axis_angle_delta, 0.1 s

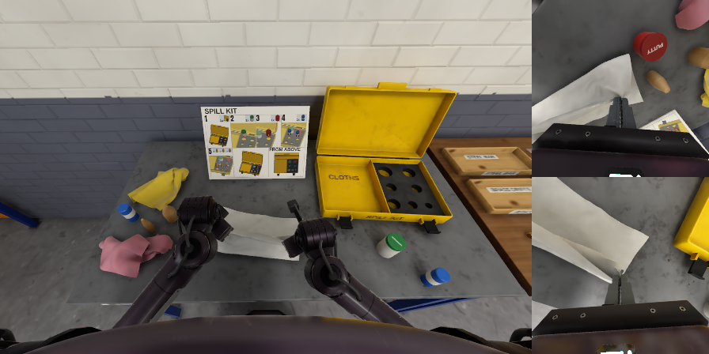R 364 -100 97, 29 2 -96, 46 -88 12, 2. L 406 143 118, 28 -1 -96, 63 76 17, 2. Base. Head 0 52. Camera 129 0 716, 62 0 -78, 0 -100 0

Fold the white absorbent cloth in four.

right position: 1.7 -0.6 -0.8; rotation: 0.24 0.97 -0.02 3.5; gripper: 0.4
left position: 2.1 -0.3 -1.1; rotation: -0.27 0.96 0.02 3.0; gripper: 0.3
base: 0.0 0.0 0.0
